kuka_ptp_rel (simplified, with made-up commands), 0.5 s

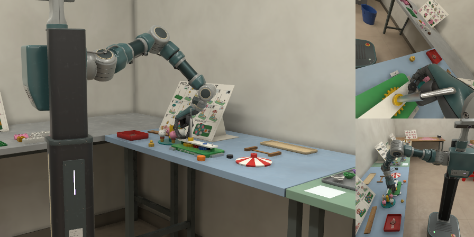R joints 127 54 109 91 67 80 7, 155 -565 57, 0 -1 -100, 75 66 0, 20, tips 15 30 124, 25 66 126, 6 66 126, -10 42 56, -22 42 51. Torso joints 655. Base. Camera -1556 307 424, 89 -44 -15, -44 -90 0

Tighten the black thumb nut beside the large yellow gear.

PTP_REL {A1 -6.98, A2 -4.00, A3 8.49, A4 -8.36, A5 -23.35, A6 1.10, A7 -21.72}
GRIP(29.5)
SET_thumb({thumb_x 0.1, thumb_y -4.7, thumb_z 0.2})
SET_index({index_x -1.0, index_y 4.9, index_z -0.2})
SET_middle({middle_x -0.1, middle_y 5.5, middle_z 0.1})
